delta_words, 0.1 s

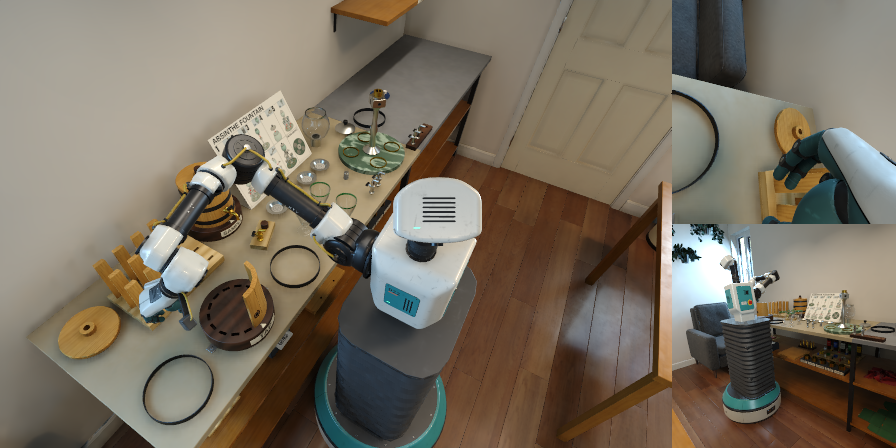R -381 843 468, 1 96 29, -95 9 -29, 34, tips 15 23 124, 23 72 125, 6 71 125, -10 40 66, -22 39 60. Base. Camera 1857, 2 74 68, 100 -3 0

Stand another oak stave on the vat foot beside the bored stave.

R left 47 down 1 away 30 tipaway 1 cw 15 tipleft 1 open 1t500499500m500500500l500500499 B500500500
